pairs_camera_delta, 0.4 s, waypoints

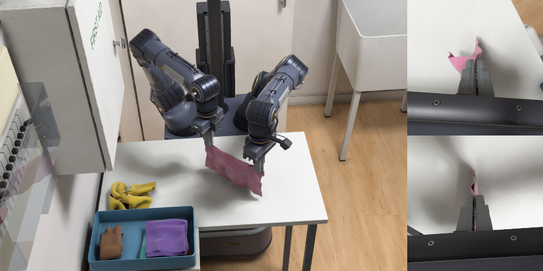R 17 22 1713, 5 74 67, 64 -54 55, 2. L 174 102 1610, 5 75 66, -64 53 -56, 2. Base. Camera 2169, -5 -75 -66

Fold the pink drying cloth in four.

R: position x=+19 y=+28 z=-41 rotation rx=-1.0 ry=-11.0 rz=-9.8 grip=-2 | L: position x=+53 y=-1 z=-11 rotation rx=-0.7 ry=-10.9 rz=-10.2 grip=-2 | base forward=+0 left=+0 turn_left=+0.0
